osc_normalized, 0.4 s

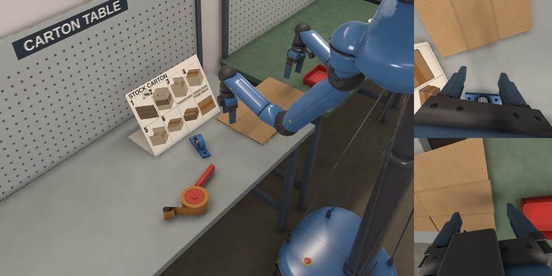R 561 -300 103, 0 19 -98, 0 -98 -19, 94. L 574 176 122, 0 -6 -100, -89 46 -2, 65. Base. Camera -361 1302 1348, 51 -53 -68, -74 -67 -2

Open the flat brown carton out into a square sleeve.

[-0.012, 0.031, 0.003, 0.124, -0.002, -0.006, -1.00, -0.085, -0.035, -0.184, -0.028, 0.045, 0.643, -0.30, 0.000, 0.000, 0.000]
